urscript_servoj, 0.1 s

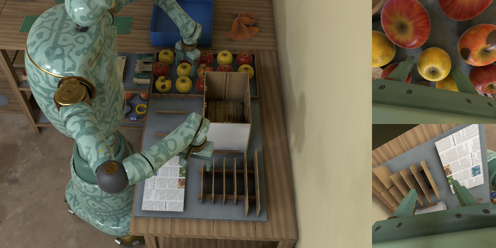R joints 98 63 -93 109 124 -106 0, 449 -318 203, -1 1 -100, -99 17 1, 78. L joints 65 62 -81 113 107 -96 -52, 379 282 61, -13 -8 -99, 74 -67 -5, 84. Torso joints 339. Base. Camera 483 -1120 1454, -5 61 -79, 100 5 -2
servoj([1.7171, 1.1022, -1.6296, 1.9079, 2.1706, -1.8578, -0.0078]) # right
rq_move(74) # right
servoj([1.1389, 1.0788, -1.4066, 1.9747, 1.8626, -1.6750, -0.9097]) # left
rq_move(60) # left
set_torso([0.339])
set_base([0.000, 0.000, 0.0000])

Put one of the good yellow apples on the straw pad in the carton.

servoj([1.1083, 1.0667, -1.4104, 1.9591, 1.8198, -1.6429, -0.9238]) # left
